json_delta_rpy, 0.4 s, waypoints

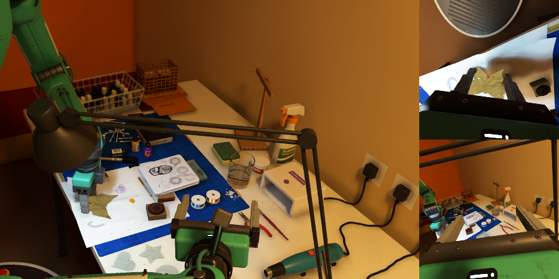R 683 -93 344, -8 99 -7, 99 9 10, 110. L 290 177 13, 0 0 -100, -17 99 0, 62. Camera 737 -656 845, -13 83 -54, 97 22 11

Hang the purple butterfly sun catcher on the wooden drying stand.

{"right": {"position": {"x": 0.3, "y": -0.1, "z": 0.0}}, "left": {"position": {"x": 0.0, "y": 0.8, "z": 9.8}, "rotation": {"roll": -0.1, "pitch": -0.1, "yaw": -0.1}, "grip": 0.54}}
